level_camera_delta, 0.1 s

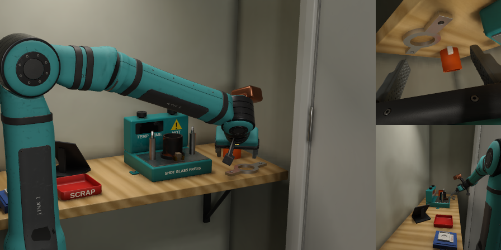R 146 507 1689, 7 67 74, -100 0 10, 88. Camera 573, 0 25 97, 100 -2 0

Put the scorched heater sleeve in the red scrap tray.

R439488475498487500500
